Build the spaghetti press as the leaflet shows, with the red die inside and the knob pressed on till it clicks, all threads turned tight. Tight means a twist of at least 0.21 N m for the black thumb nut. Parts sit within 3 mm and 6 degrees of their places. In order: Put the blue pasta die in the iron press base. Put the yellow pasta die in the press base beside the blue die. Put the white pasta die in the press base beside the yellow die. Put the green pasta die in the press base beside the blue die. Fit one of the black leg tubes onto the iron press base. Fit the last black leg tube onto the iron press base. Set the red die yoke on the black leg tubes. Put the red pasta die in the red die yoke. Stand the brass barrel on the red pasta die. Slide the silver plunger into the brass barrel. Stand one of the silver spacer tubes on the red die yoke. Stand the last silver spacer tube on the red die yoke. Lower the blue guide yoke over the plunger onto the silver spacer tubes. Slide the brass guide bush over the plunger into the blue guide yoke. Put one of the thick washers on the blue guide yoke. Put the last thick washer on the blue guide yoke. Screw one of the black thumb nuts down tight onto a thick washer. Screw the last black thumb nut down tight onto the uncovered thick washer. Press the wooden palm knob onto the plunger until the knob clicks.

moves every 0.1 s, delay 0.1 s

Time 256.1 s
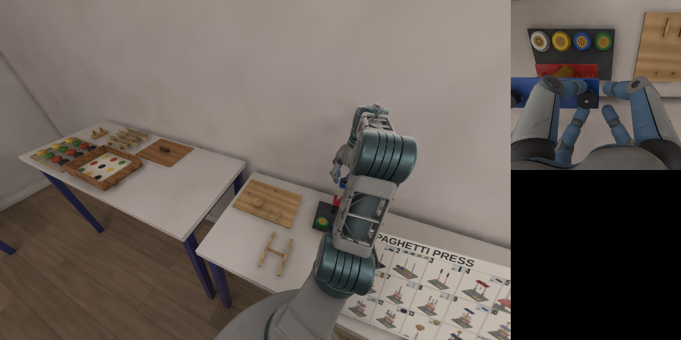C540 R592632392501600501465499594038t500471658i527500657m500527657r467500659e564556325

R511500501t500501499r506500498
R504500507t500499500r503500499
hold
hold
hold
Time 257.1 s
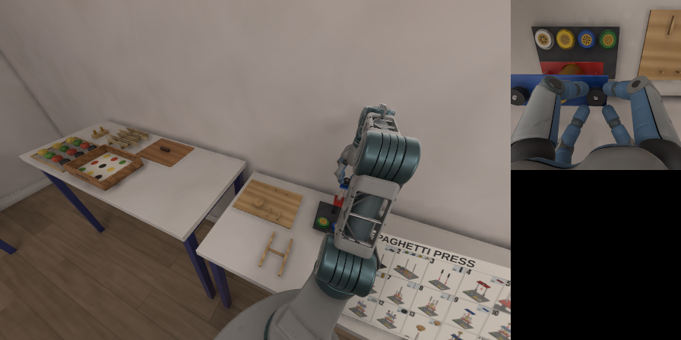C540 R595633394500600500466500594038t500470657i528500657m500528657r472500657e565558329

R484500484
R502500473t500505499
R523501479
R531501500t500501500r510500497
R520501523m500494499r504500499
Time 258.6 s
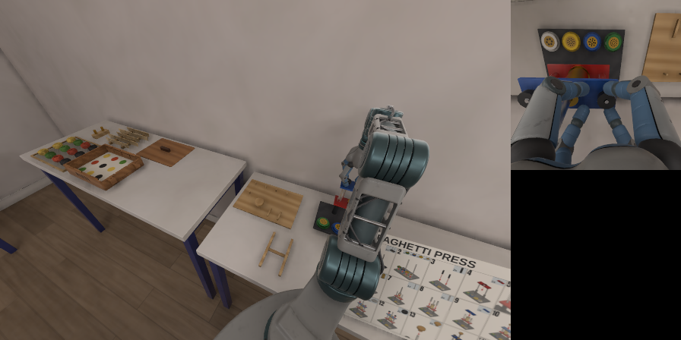C540 R598632393499600500465500594038t500472657i536500659m500529658r473500657e567559330

R468502500i490500498m500499500
R479501477i496500499
R497500470t500507499
R521501480t500503500r506500498
R532500499t500501500r511500497
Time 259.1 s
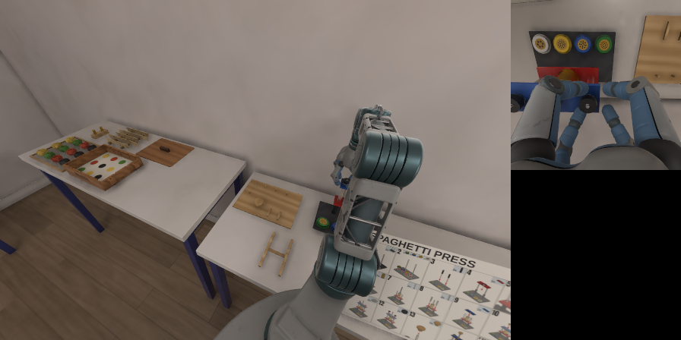C540 R593633388501600501465500594037t500472657i527500657m500529658r466500659e565556322

R522500523t500499500i501500500r505500498
R503502531t500499500m500491497r501500500
R478500520i495500499m500497498
R467500503i488500497m500499499
R482500483t500504499i495500499m500501500
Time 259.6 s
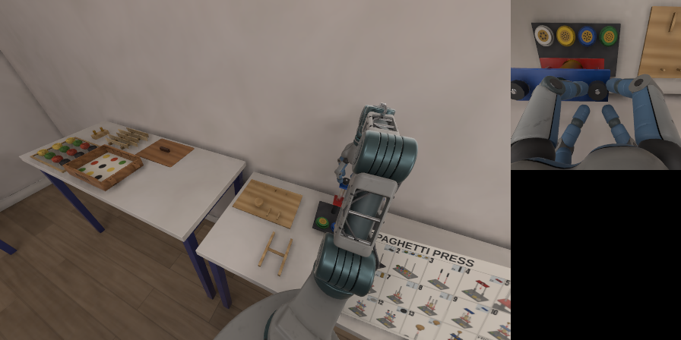C540 R594633395500600500466500594042t500466659i530500658m500527657r472500657e564558328

R499500479t500508498i499500500e502495481
R511501490t500503499
R511501500499497501500r506500498
R504500506500478500500t500499500
R501501503500461500500t500499500r501500499
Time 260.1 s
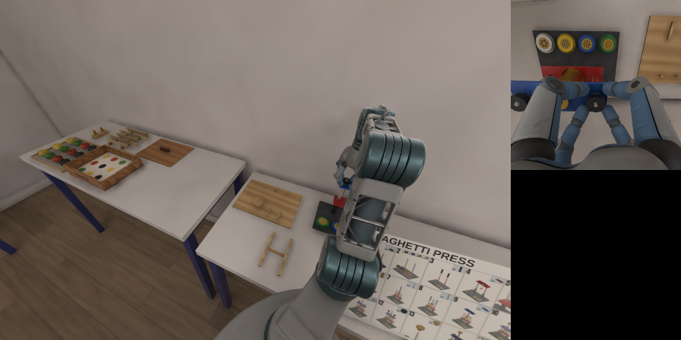C540 R594633392500600500460500592036t500473657i528500658m500528657r472500658e566557326

R502500499500469500500
hold
hold
hold
R500500500500500500500
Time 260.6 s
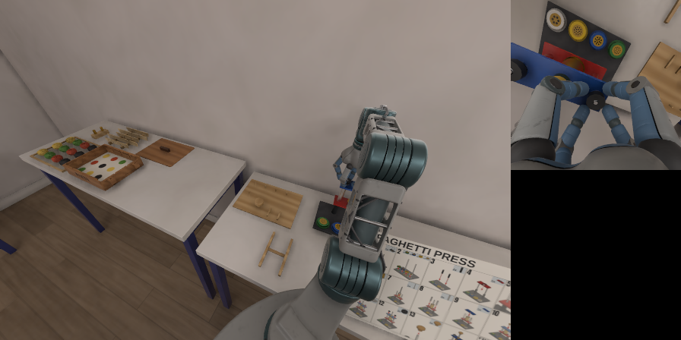C540 R595633392500600500431500573037t500472657i528500658m500528657r472500657e567558326

hold
hold
Rt500505500i494500499m500496500r504500500
Ri494500499
Rt500505500i495500500m500496500
Rt500505500i496500500m500496500r504500500
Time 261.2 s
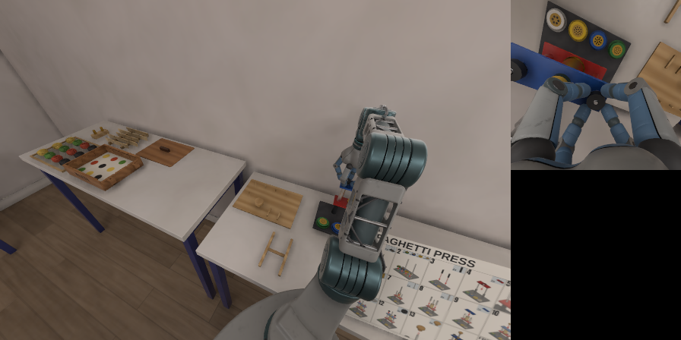C540 R595633392500600500431500572028t500477657i523500657m500524657r476500657e567558326

Rt500505500i496500500m500496500
Rt500499500i501500500m500496500r504500500
Rt500506497i491500496m500492496r508500497
Rt500519490i472500484m500474485r526500485
Rt500525486i464500477m500466478r533500478
Ri466500478
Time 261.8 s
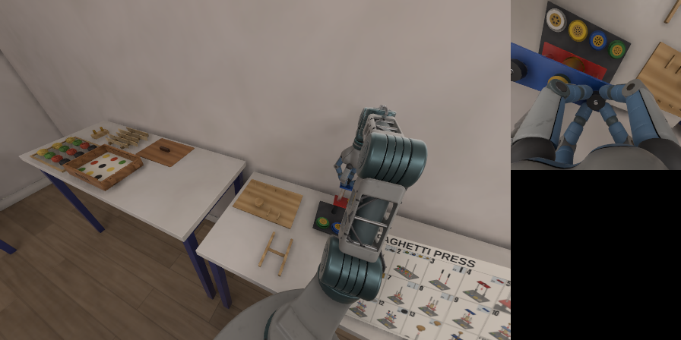C540 R595633392500600500431500573021t500480657i520500657m500520657r480500656e567558326

hold
Rt500522487
R500499500500504500500
R500499500500511500500
R500499500500517500500
R500499500500519500500t500525485i463500473m500464474r535500475
R500499500500519500500t500528482i459500469m500460470r539500471
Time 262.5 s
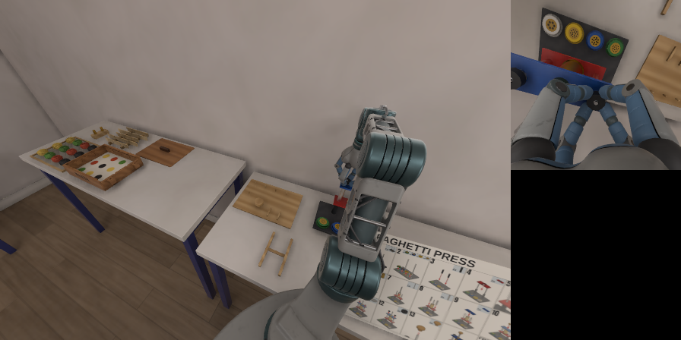C540 R595633392500600500445500583021t500480656i520500657m500520657r480500656e567558326

R500499500500519500500t500531479i456500464m500457465r542500466
R500499500500517500500
R500499500500512500500t500530480
R500499500500508499500
R500499500500507499500
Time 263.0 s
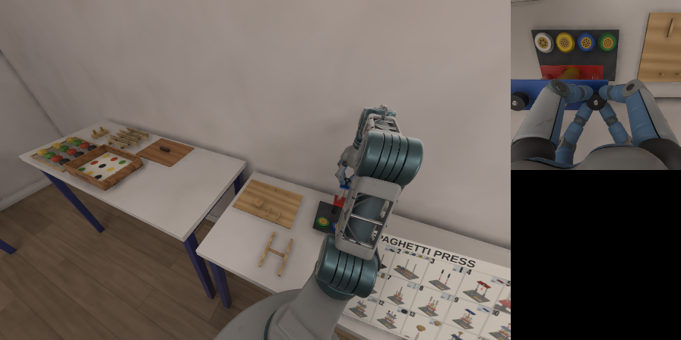C540 R595633392500600500469500595020t500481656i520500657m500520656r480500656e566557327

R500499500500507500500
R500499500500507500500
R500500500500499500500
hold
hold
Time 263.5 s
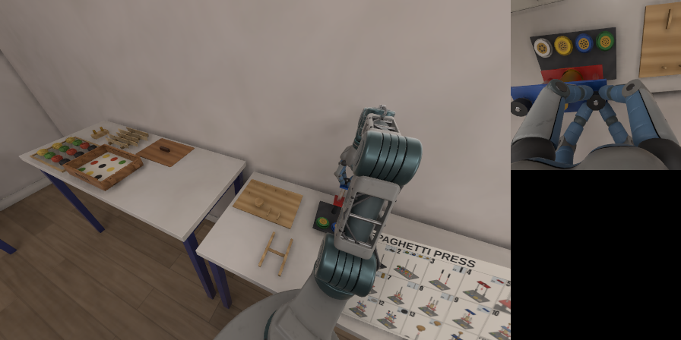C540 R595633392500600500473500596020t500481656i520500657m500520656r480500656e566557327

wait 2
Rt500525485i463500474m500464474r536500475
Rt500510495i484500492m500485492r515500492
Rt500499500i501500500m500501500r499500500
Rt500497500i503500500m500503500r497500500
Rt500496500i504500500m500504500r496500500
Rt500493500i507500500m500507500r493500500
Ri507500500
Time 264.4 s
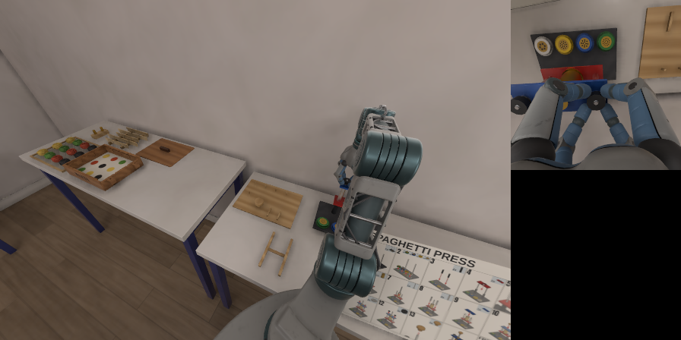C540 R595633392500600500473500596031t500475657i525500657m500525657r475500656e565557327

Rt500496501r496500501
hold
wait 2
R500499500
R500497500t500495500i504500501m500505501r495500500
R498487500t500489500i510500501m500511501r489500500
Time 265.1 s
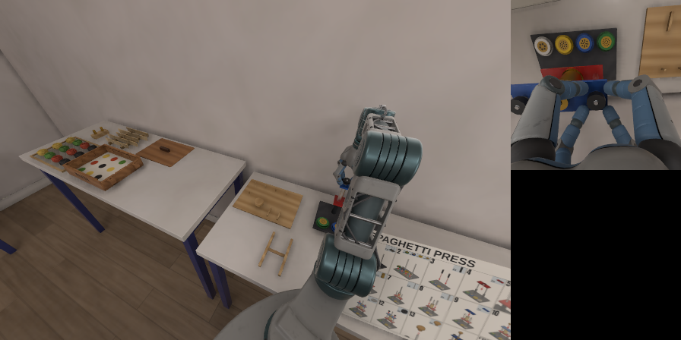C540 R595633392500600500473500596042t500470658i531500657m500530657r470500657e565557327

R495476501i510500500
R482473504
R466478508500499500500
R453490511
R447501511500499500500
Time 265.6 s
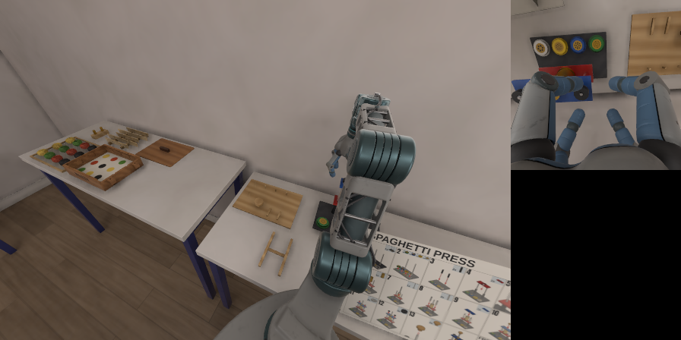C540 R582622395500600500472500596061t500460658i540500657m500540658r460500658e559556326

R447509511500499500500
R447514511
R448518511500498500500
R449521510
R450524509
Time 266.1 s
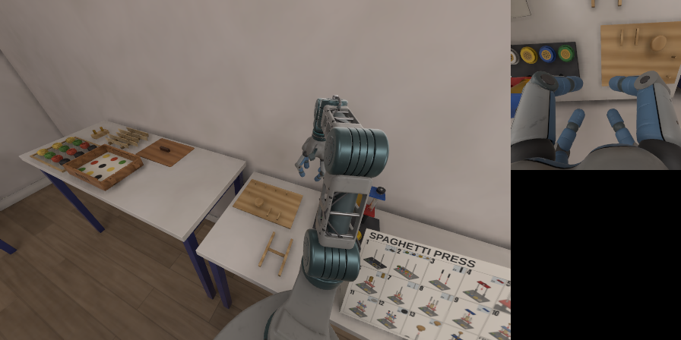C540 R554630401501600500470500595061t500460658i541500657m500540658r460500658e548555329

R452526508500499501500
R453529507
R455532506500498500500
R457534505
R459537504
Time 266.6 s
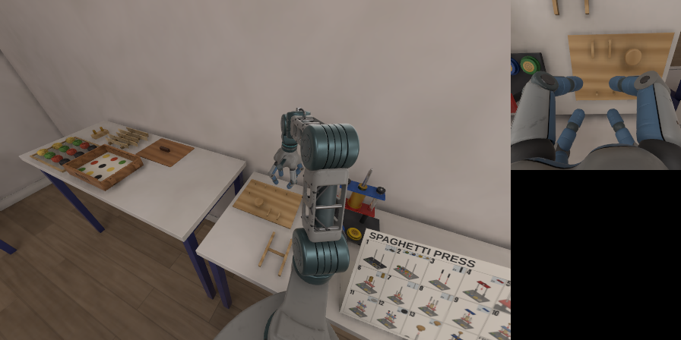C540 R530646404501600500468501595061t500460658i541500657m500540658r460500658e537557337

R460539503500499501500e484509518
R462539502
R466538501501499501500
R470536501501499500500
R477530501
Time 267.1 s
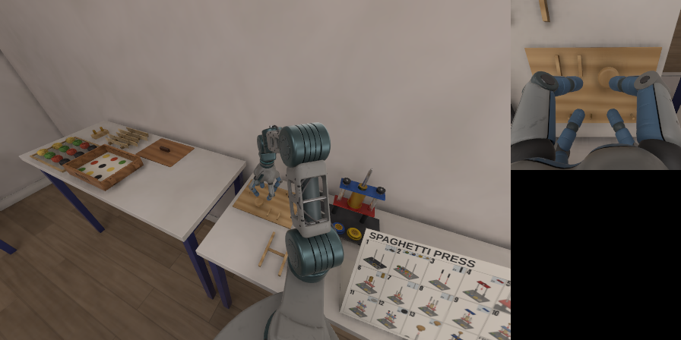C540 R511667406500600500467500594061t500460658i541500657m500540658r460500657e527563347

R484524501500499500500
R492513500
R497504500
hold
R500500500
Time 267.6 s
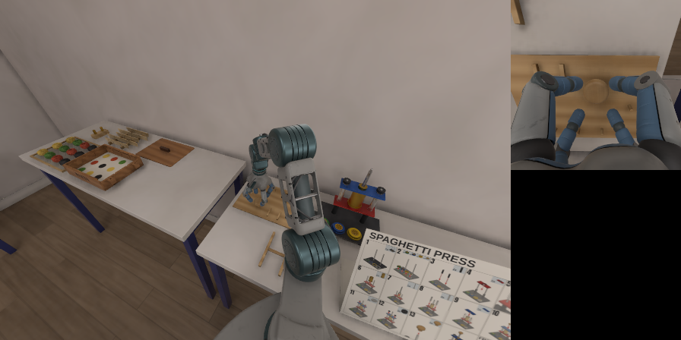C540 R506673406500600500466500594061t500460658i541500657m500540658r460500657e524565351

hold
R500504500
R500511500
R500516500t500505500i496500500m500494499r505500500
R500516500
R501512499t500505500i496500500m500494500r505500500
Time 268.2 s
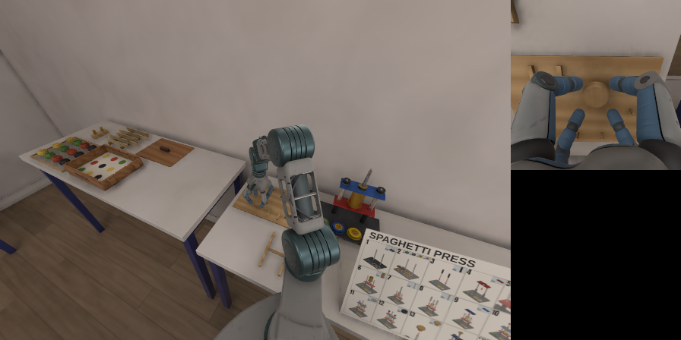C540 R506678406500600499466501594056t500463658i539500657m500538658r462500657e523567353

R500506499t500505500i496500500m500495500r505500500
Rt500505500i496500500m500495500r505500500
R500500500t500505500i496500500m500495500r505500500
Rt500505500i496500500m500495500r505500500
Rt500500499i496500501m500500499r501500500
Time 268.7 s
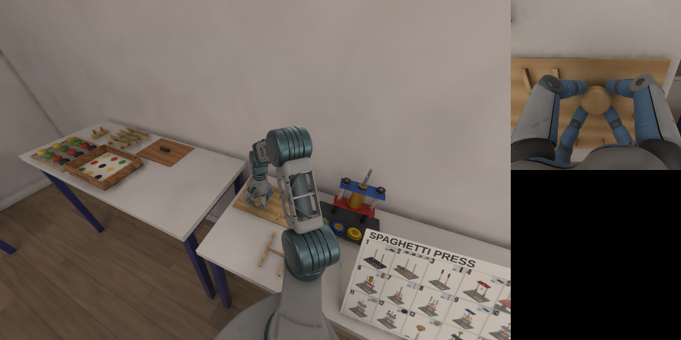C540 R506680406500600500466500594043t500469658i532500657m500532658r469500658e522568354

Rt500500499i496500500m500500499
Rt500506498i494500498m500491497r508500497
Rt500518493i478500490m500474489r525500489
R500499500t500527487i464500479m500461479r539500478
R505492499t500530484i459500474m500457473r543500472
R511484498
R521476496r542500473
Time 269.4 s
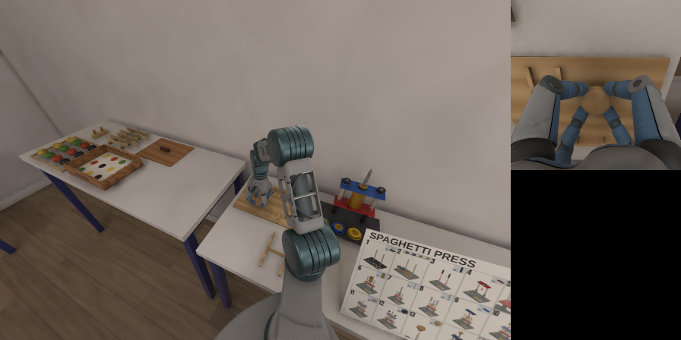C540 R508677405500600500466500594039t500472657i529500657m500530657r471500657e524566352

R530472495
R538468493
R541466493
R542466492
R543466492
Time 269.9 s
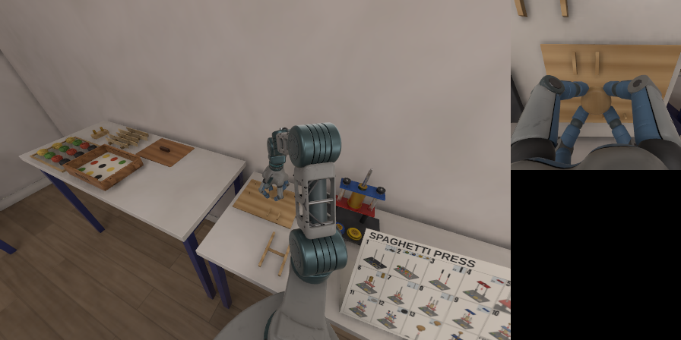C540 R527660402500600500466500594039t500472657i529500657m500530657r471500657e537559340

R544466492
R543466492
R542466492500500500500
R542466491
R543465491e520497483
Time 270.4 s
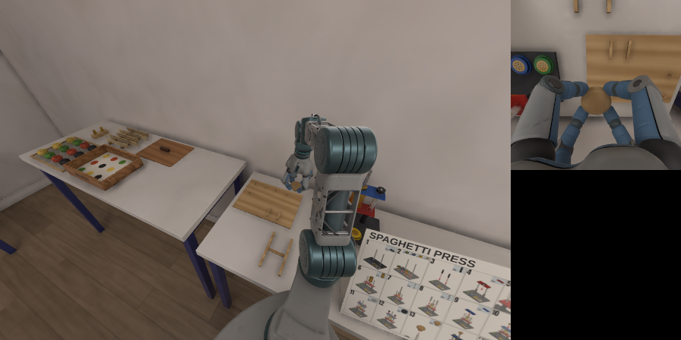C540 R550642397500600501466499594039t500472657i529500657m500530657r471500657e547555328

R542465491
R542465491
R541465491
R541465491
R542465491
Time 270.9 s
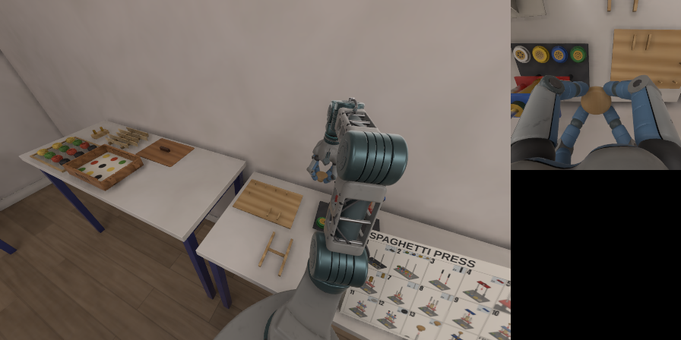C540 R572623392500600500466500594039t500472657i529500657m500530657r471500657e556554322

R542465492
R542465493
R542466493
R542466493
R540468494
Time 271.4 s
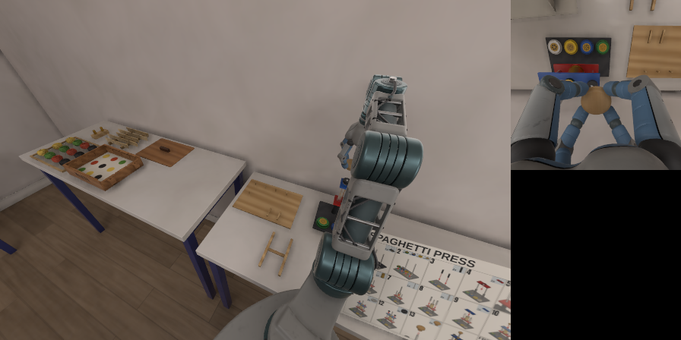C540 R595604388500600500466500594039t500472657i529500657m500530657r471500657e564556324

R537473494
R530483496
R521492497
R512498499
hold
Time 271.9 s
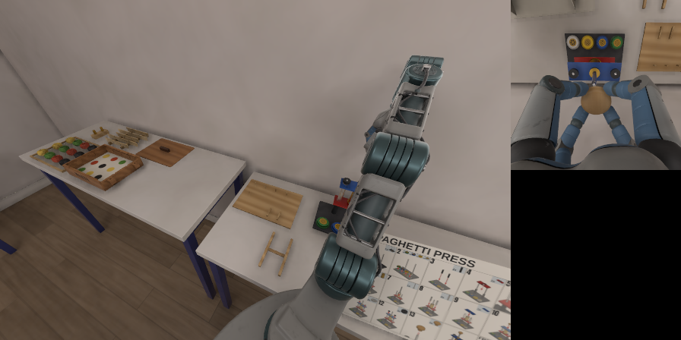C540 R609596385500600500466500594039t500472657i529500657m500530657r471500657e573561330

Rt500528486i460500474m499458474
hold
hold
R499509500m499458474
R499518500m499458474
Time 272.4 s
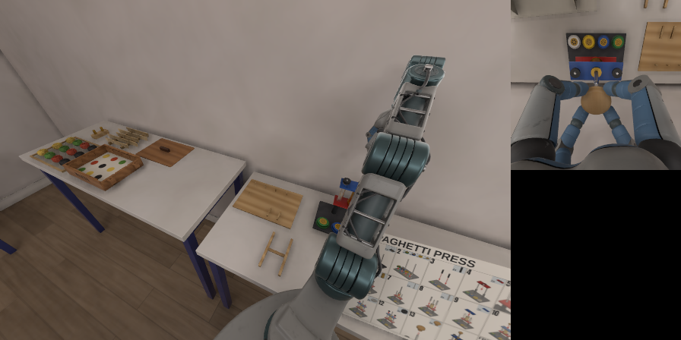C540 R609598385500600500466500594039t500472657i529500657m500530657r471500657e572560329

R500520500m499458474
R500517500m499458474
R500514500m499458474
R499510500m499458474
R500505500m499458474
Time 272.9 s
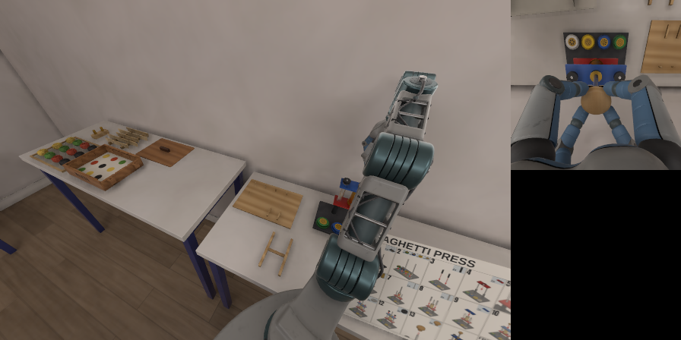C540 R609606385500600500466500594039t500472657i529500657m500530657r471500657e571558326

R500502500m499458474
Rm499458474
Rm498458474r542500472
Rm498458474
Rm498458474
Rt500530484i457500470m498455470r545500469
R500502500t500531483i455500468m498453468r547500467
R500504500t500532483m498453468r547500466
